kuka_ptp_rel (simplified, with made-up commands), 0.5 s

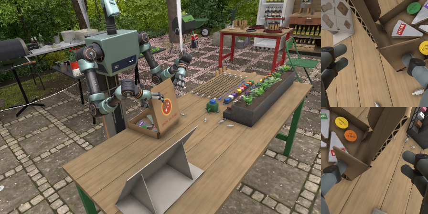R joints 18 14 113 65 -108 -5, 481 -123 252, 10 72 -69, 78 38 51, 83, tips 0 -52 145, 12 49 147, -12 49 146. L joints 17 7 116 58 -109 -2, 475 94 251, 13 -72 -68, -80 33 -50, 83, tips 0 51 145, 12 -48 146, -12 -49 147. Torso joints 748. Base. Camera 1219 -948 832, -57 67 -48, 79 61 -8

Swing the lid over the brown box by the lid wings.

R: PTP_REL {A1 -6.59, A2 3.44, A3 4.29, A4 6.65, A5 2.62, A6 -5.75}
R: GRIP(80.0)
R: SET_thumb({thumb_x 0.0, thumb_y 1.2, thumb_z 0.4})
L: PTP_REL {A1 -6.68, A2 2.46, A3 4.69, A4 5.61, A5 2.07, A6 -5.69}
L: GRIP(80.8)
